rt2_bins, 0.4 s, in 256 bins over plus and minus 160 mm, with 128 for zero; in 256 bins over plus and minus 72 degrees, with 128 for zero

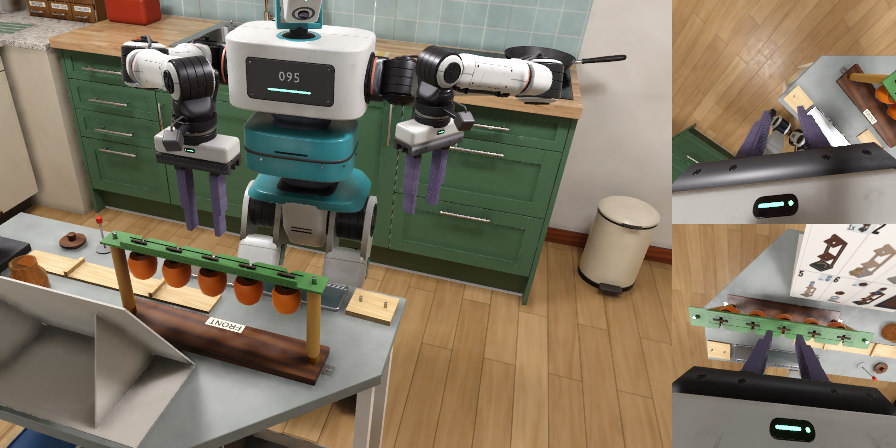R 567 -27 279, 0 0 -100, -9 -100 0, 43. L 380 329 277, 1 0 -100, 75 -66 1, 50. Base. Camera 1328 354 806, -83 -17 -53, -22 98 3

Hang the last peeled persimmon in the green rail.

0 128 128 163 128 128 128 170 128 128 128 128 128 128 156 128 128 128
